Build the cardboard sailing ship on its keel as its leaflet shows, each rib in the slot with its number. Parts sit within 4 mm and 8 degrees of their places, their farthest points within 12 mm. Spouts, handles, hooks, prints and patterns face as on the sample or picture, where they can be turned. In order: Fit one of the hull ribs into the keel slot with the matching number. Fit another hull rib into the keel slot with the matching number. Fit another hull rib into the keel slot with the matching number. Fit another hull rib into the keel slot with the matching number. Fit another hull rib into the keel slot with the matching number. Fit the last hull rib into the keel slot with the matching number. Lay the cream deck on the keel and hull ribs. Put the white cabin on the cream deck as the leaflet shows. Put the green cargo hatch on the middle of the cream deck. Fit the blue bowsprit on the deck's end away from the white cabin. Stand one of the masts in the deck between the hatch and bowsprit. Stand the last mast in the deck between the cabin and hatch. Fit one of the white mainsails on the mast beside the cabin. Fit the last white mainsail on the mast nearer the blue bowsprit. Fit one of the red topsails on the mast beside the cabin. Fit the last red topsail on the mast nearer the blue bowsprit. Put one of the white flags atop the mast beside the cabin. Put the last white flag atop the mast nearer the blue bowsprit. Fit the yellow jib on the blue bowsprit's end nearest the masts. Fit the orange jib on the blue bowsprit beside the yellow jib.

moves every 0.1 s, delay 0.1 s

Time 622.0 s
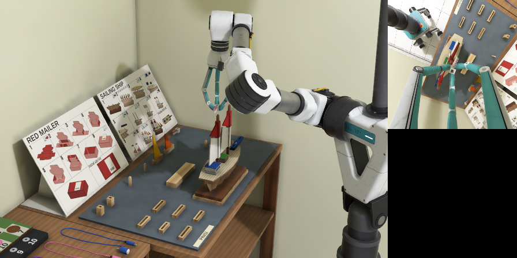C524 R523697729498600499413499549012t500489699i512506699m488506699e542651643

R504505495501506500500
R503506497
R502506498
R502505499
R502505499
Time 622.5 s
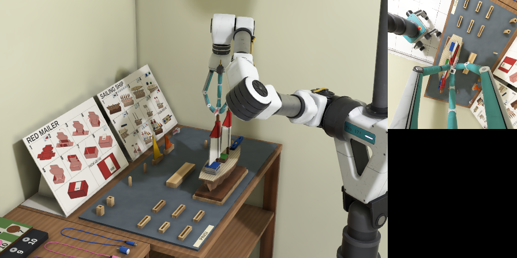C524 R524699727498600500417498555012t500489699i512506699m488506699e542655641

R502506500
R502507500
R503510501
R503512502
R503512502
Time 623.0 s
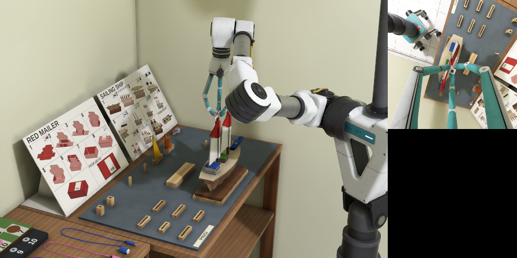C524 R524702727498600500417498555012t500489699i512506699m488506699e541657641

R503509501t500504499m509495496
hold
hold
R502500500
hold
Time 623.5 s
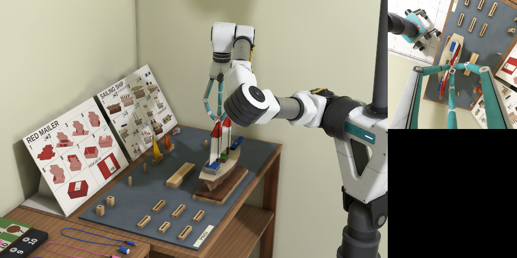C524 R525706728498600500417498555012t500488699i512505699m488506699e540659640

hold
hold
R502498499
Rt500504499i492496497m507497498
Rt500501499i497499499m502499499
Rt500499500i501500500m499500500
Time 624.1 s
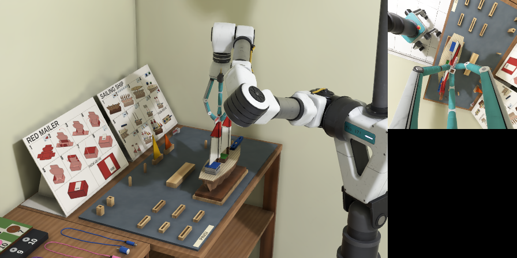C524 R525706728498600500417498555012t500488699i512505699m488506699e540659640

Rt500499500i501501500m499501500
Rt500498500i502501500m499501500
Rt500497500i502501500m498501500
Rt500497500i503501500m498501500
Rt500497500i502501500
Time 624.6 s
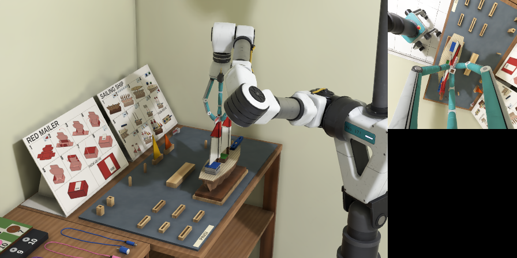C524 R525706728498600500417498555018t500485699i514507699m486507699e541659640

R501497500t500497500i501502500m499501500e500496502
R502488500m499502500
R502479500t500497500i502502500m498503500
R502474501
R501476503500499500500
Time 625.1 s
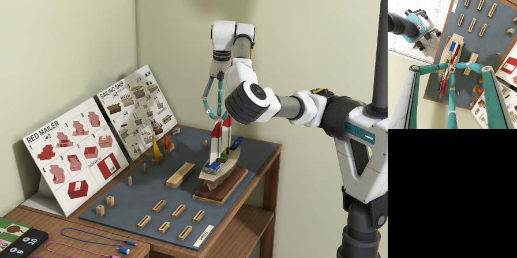C524 R525704728498600500417498555025t500481699i516509699m483509699e541657641

R497484513500494500500
R493491526501488500500
R488496543502480500500e482478535
R483498557502474500500e479472546
R481499566502469500500e478469555
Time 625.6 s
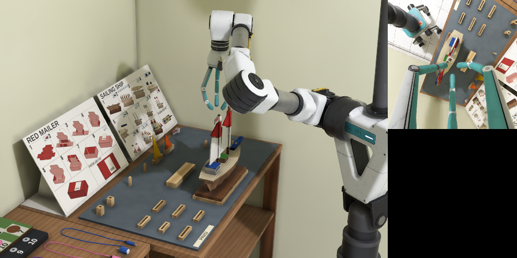C524 R523698735498600500411498546028t500479699i518510699m482510699e539650647

R480500570503467500500e478473559
R480500571503467500500e481475561
R479499570504467500500e484478562
R480499570504467500500e487479564
R480501570503467500500e490482565
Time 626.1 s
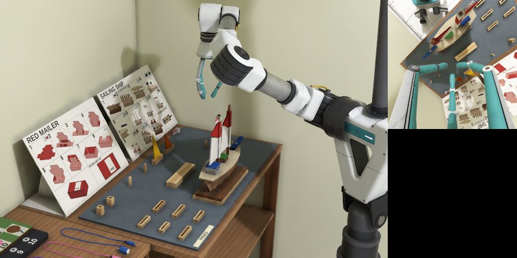C524 R514698763499600502400499503028t500479699i518510699m482510699e531638671

R481509568503468500500e490488565
R481519566503469500500e491495563
R483532560503471500500e490503558
R484541555503473500500e490508555
R486547552503475500500
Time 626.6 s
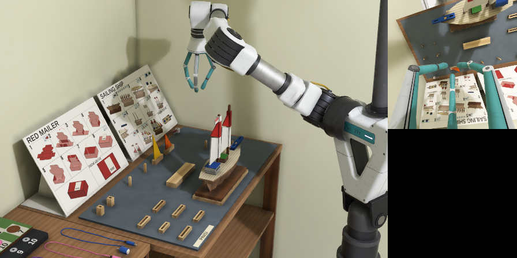C524 R506703791498600505409500459028t500479699i518510699m482510699e527633696

R486550550503476500500
R487551550503477500500
R486552550503477501500
R486552550503477501500
R486552549503477501500
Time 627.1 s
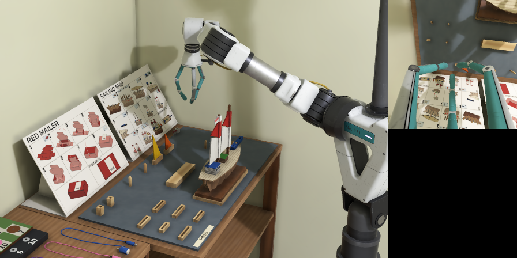C524 R499724812497600507428503431028t500479699i518510699m482510699e524639717

R487552549502477500500
R487551549502477500500
R487551550502476500500
R487551550503476501500
R487552550503477501500
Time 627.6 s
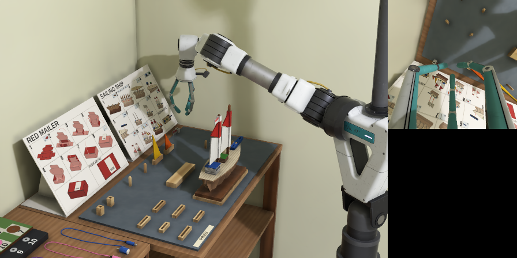C524 R493745833496600508454505411028t500479699i518510699m482510699e525651740

R487550548503478501500
R489543542502480501500
R492533533502484501500
R496520520
R499508508501495501500
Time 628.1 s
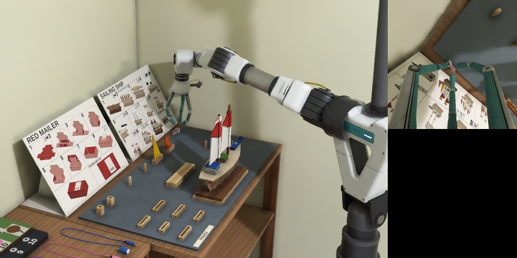C524 R487765852494599508483507402028t500479699i518510699m482510699e532670763

R501501501
hold
hold
hold
R503505498501500500500
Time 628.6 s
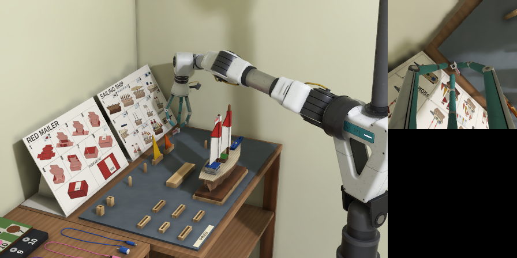C524 R486768854492599509487508401028t500479699i518510699m482510699e535673767

R503510498
R503515498
R502516498t500502500i498499500m501499500
R503514498i497499499m503498499
R503510497t500506499i492495498m508495498
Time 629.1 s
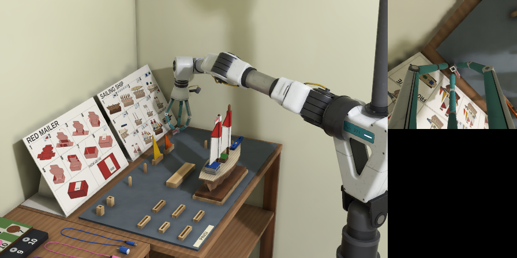C524 R486773855493599510487509401026t500481699i517510699m483510699e535675767

R503505497t500499500i500500501m500500501
Rt500503499i496498499m503498499
Rt500499501i503502501m497502501
Ri499500501m501500501
Rt500503501i498499501m502499501
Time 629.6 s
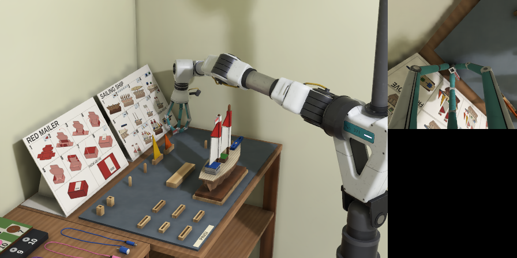C524 R486775855493599510487509401020t500483699i514508699m486508699e535676768

hold
Rt500505500i497498500m503498500
Rt500503499i496497499m504497499
Rt500506497i491495496m510494496
R503497497t500510496i487492494m514491494
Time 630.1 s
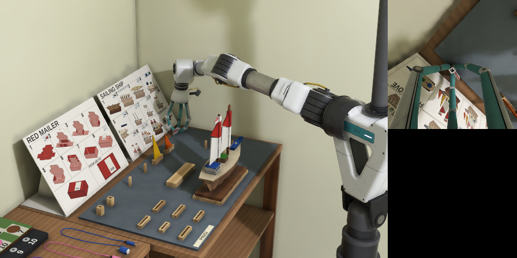C524 R486775855493599510487509401015t500486700i511506700m488507700e535676768

R503489497i488493495
R503478495i489495496
R506462488500499500500
R510449479500498500500
R515442469i489495496e487454466
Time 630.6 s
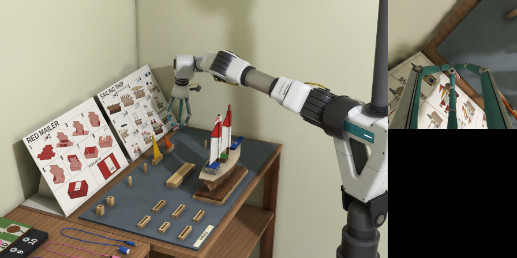C524 R487768853493599510488509401012t500487699i510505698m489507699e534672765

R519441461500498500500
R522444457500498500500
R524446454500497500500
R524447453
R523447453499498500500
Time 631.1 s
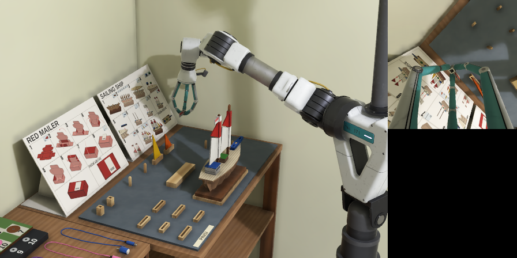C524 R494746837491599510491509401012t500487699i510505698m489507699e528650746

R523447453499498500500
R523448453499497500500
R523448453
R523448453499497499500i488496496m513491494
R523448453
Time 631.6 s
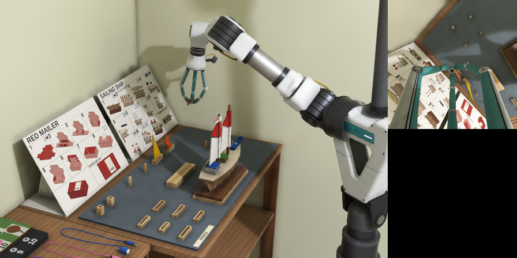C524 R502725818491599509494509401012t500487699i510505698m489507699e530632725

R523449453499498499500
R523449453499498500500
R524450453499497500500
R525455450499497500500e521480456
R527463445499497500500e522483453
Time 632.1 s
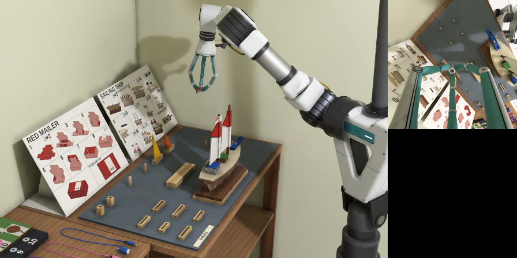C524 R511704799490599509497508400012t500487699i510506698m489507699e537621704

R529476440499497500500e523487449
R530487437499497499500e522493446
R531495436499497499500
R531498435499496499500
R531499436499496500500
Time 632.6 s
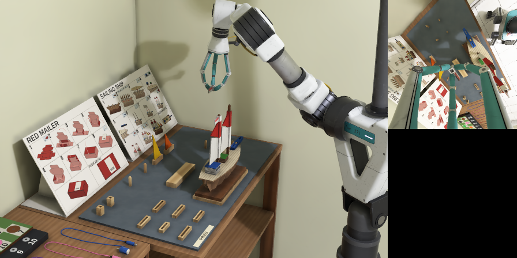C524 R522697774490599508502508400012t500487699i510506698m489507699e547615680

R530499439499496500500
R525500451e525505459
R519500464
R511500480
hold
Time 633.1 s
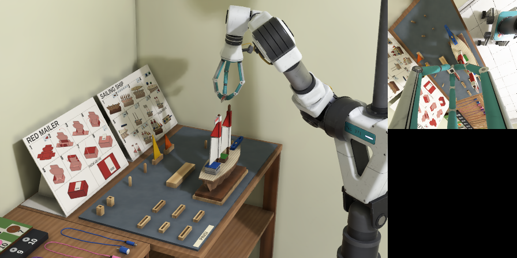C524 R532697753489599507506508400012t500487699i510506698m489507699e559617659

R502499497
Rt500508497i489496496m512490494
hold
hold
R505499498499500500500
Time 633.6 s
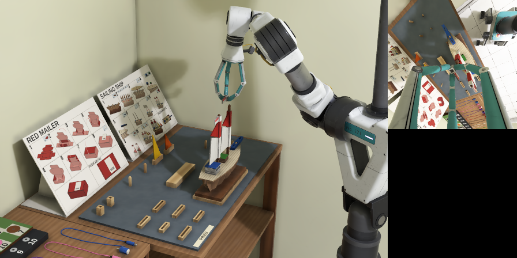C524 R532697752490599506506507400012t500487698i509506698m488506699e560618657

R507499497
R509498497499501500500
R509499497499501500500
R508502497
R507506498
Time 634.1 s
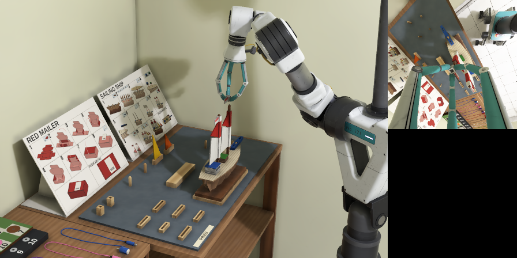C524 R534697751490599505505506400012t500487698i509506698m488506699e561617657

R505507498
R503506499
R502505499
R502505500
R502506500
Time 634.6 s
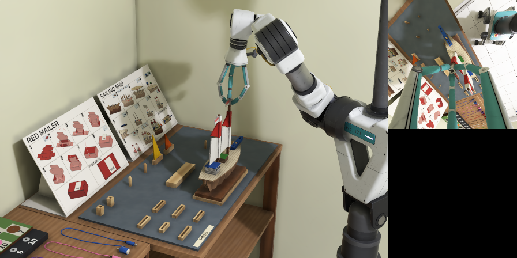C524 R535700750490599505505505400012t500487698i509506698m488506699e561618656

R502507500m513491495
R501510500
R501512499
R502512499
R502509499
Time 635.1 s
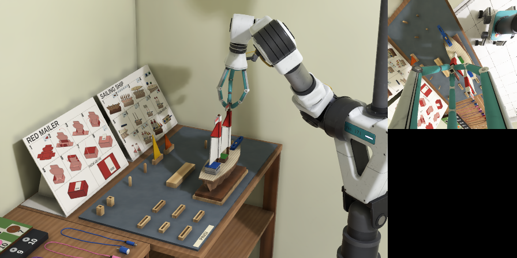C524 R535704750490599505505505400012t500487698i509506698m488506699e559618657

R502505500
hold
hold
hold
hold
R501498499t499508498i490496497m514492494
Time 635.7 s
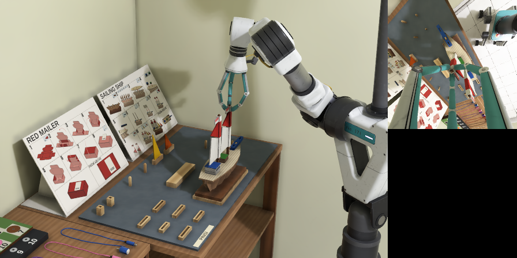C524 R535706750490599505505505400012t500487698i509506698m488506699e558619657

Rt499506499i493497498m511494496
Rt500502499i497499499m503498499
Rt500499500i500500499m499500500
Rt500499500i501501500m498500500
Rt500498500i501501500m498500500
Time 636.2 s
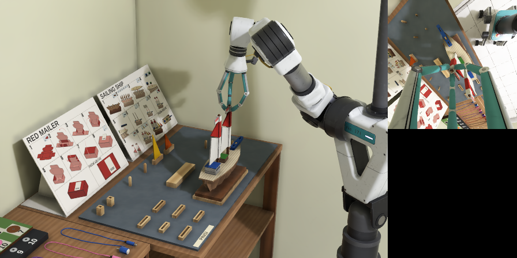C524 R535706750490599505505505400015t500486699i511507699m487507699e558619657

Rt500498500i502501500m498501500
hold
Ri503502500
R502497500t500499500i503502500m499501500
R502489500t500498500
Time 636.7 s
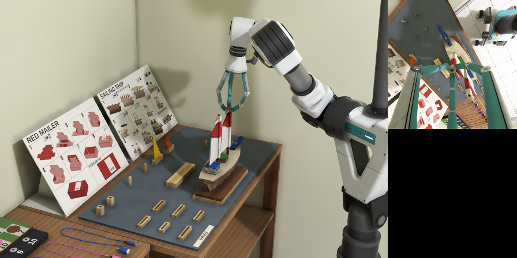C524 R535706750490599505505505400021t500483699i514508699m485508699e558619657

R502481500i501500500
R502476500i501500501e505494503
R500476500499500500500e504494505
R494482504498500500500e497494512
R484490510496500500500e488494522
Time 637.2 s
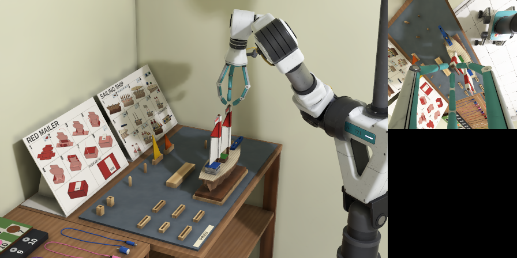C524 R535699750490599505505505400024t500482699i516509700m484509699e561618657

R469496518494499501500t500500501
R456498525492499502500
R447499531490498502500
R442500533489498503500
R441502533489498503500e469500569
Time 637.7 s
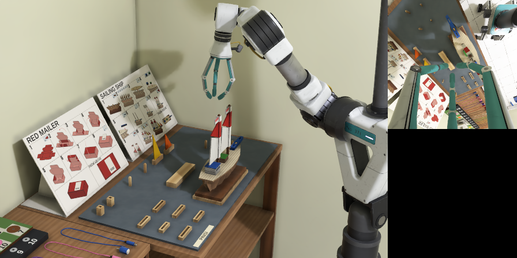C524 R520697758489599495506495400024t500481700i516509700m484509699e553615671

R442506533489498503500
R445515531490499503500
R448526529490499503500
R452537526491499503500
R455543525492499503500
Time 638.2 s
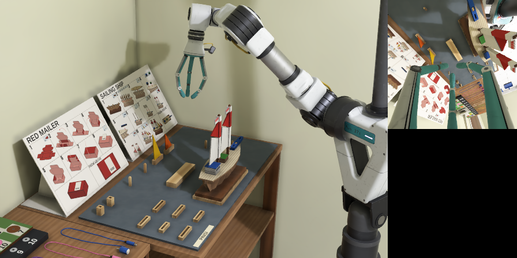C524 R496703771487597479509480402024t500481700i516509700m484509699e541618697

R457546524492499503500
R458548523493499504500
R459549523493499503500
R461550522493499503500
R466553519494499503500e485545555
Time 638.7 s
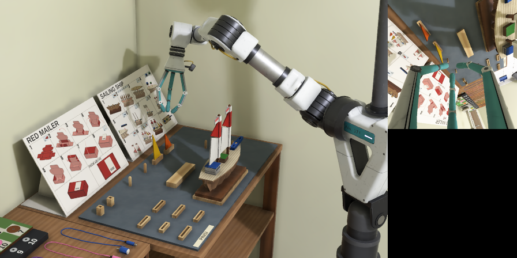C524 R477723780485594468511470405024t500481700i516509700m484509699e531630719

R473557516495500503500e488544549
R484560510497500502500
R493559505
R499549501
R501535499
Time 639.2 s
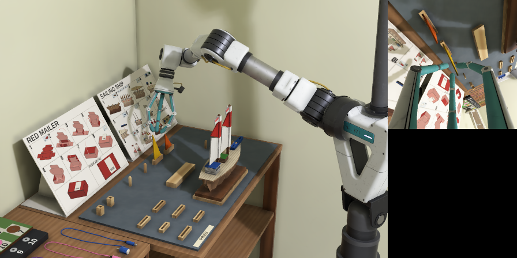C524 R468747785484591463513464407024t500481700i516509700m484509699e526646736

R502520499
hold
hold
hold
hold
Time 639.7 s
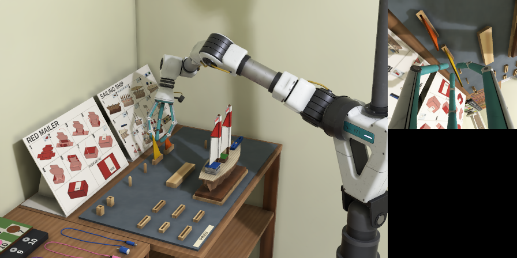C524 R468754785483591463513465407024t500481700i516509700m484509699e524650737

R500505498503500499500
R499512497506500498500
R499523496506500498500
R500531497
R502531499
R502526500t500503500i497498500m502499501
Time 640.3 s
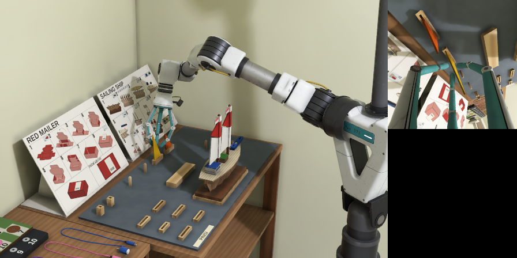C524 R467761784485594468512470406024t500481700i516509700m484509699e522652735

R502518500t500504499i496498499m503498499
R502512499500500500500t500509497i489494496m510494496
R502506500t500501500i499500500m501500500
Rt500498501
Ri505503502
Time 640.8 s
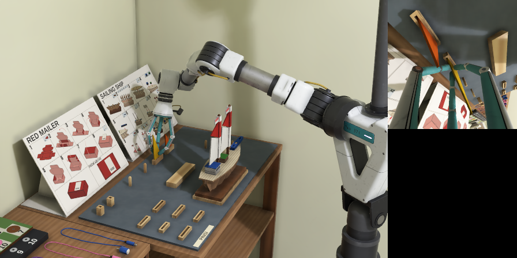C524 R468769785485594468512470405009t500488698i509505697m490505697e521656737

Rt500502501i499499501m501499501
Rt500505500i497498500m504498500
Rt500506500i496497500m504497500
Rt500506500i496497500m505497500
Rt500505500i496497500m504497500
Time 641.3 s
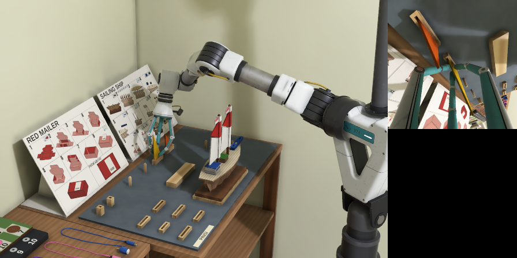C524 R468769785486594468512470405009t500490700i510506699m490506699e521657737

Rt500506500i499500500m505497500
Rm505497499
Rt500505498i493496498m505498498
Rt500510495i486491494m511494494
R502499498t500513494i483490493m514492493
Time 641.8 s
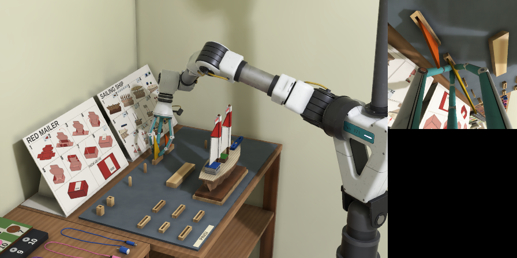C524 R468769785486594468512470405003t500494701i509506700m494503700e521657737

R502497499t500512495
R502490499
R502479499
R503462498
R506448498
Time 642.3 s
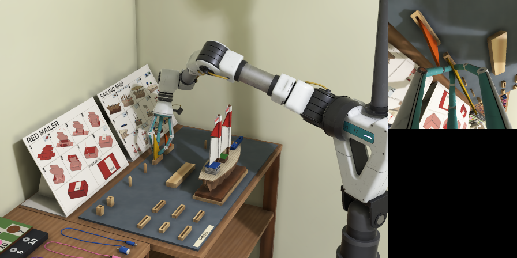C524 R468767785486594468512470405000t500495699i508505700m495502699e521655736

R514440496499500499500i484490493
R524440494499500498500
R537448491498500497500
R548458487497500496500e513470488
R557473485496500495500
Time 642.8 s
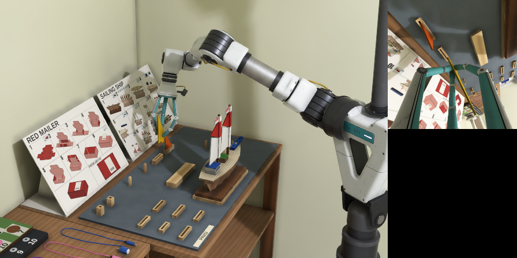C524 R474746783487594468512469406000t500495699i508505700m495502699e525643729

R562485484495500494500t500512495i483489492m514492493
R565494483495500494500t500514494i481488491m516491492
R565498483495499494500t500511495i484490493m513493494
R566499483496499494500
R566499483496500494500t500511496
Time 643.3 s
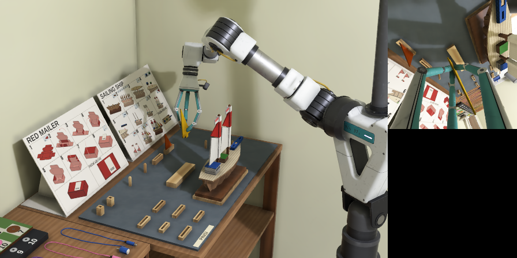C524 R498739776493592462509463408000t500495699i508505700m495502699e530632723

R566499482496500494500t500513495i482489492m515492493
R566499482495500494500t500511496i485490493m513493494
R564499483495500494500
R560499484496500495500t500512496i483489493m514492494
R549499487497499496500t500511496i484490493m513493494
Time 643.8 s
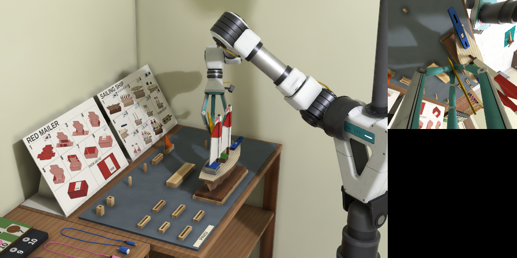C524 R525739769500590457506457410000t500495699i508505700m495502699e533627720

R536499490498499497500
R522499494
R511499498499500498500
hold
hold
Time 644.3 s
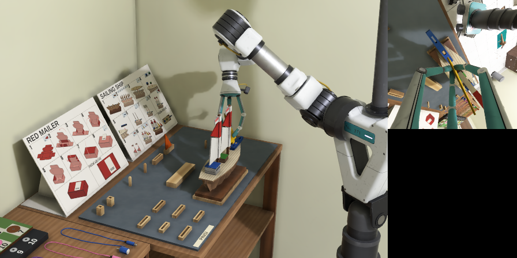C524 R539739765503589454504454411000t500495699i508505700m495502699e534626719

hold
hold
R501499501496498500500
R500500502492496499500
R500503503490495499500
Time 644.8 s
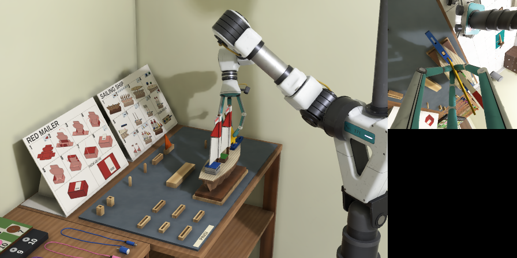C524 R539739765505588452505452412000t500495699i508505700m495502699e534626720

R500506504492496500500
R501506502495498500500e501507522
R501504500
R502503499
R502503499
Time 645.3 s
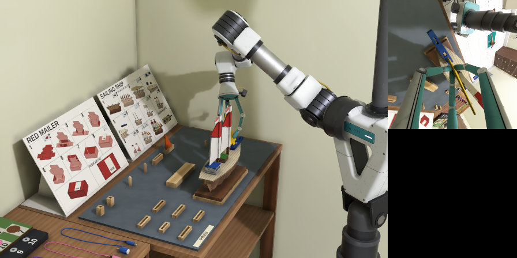C524 R539741766507583445508444417000t500495699i508505700m495502699e534629728

hold
R501502500
R500501500
R499500501
R499500501500500502500
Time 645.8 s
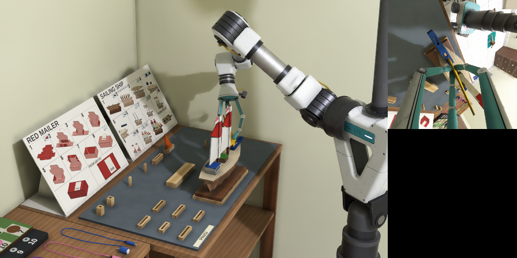C524 R539743765507583445508444417000t500495699i508505700m495502699e534629729

R499500501501500503500i485490493
R502499499503500507500
R505499498505500510500
R508499496506500513500i486489494
R510499496506500513500
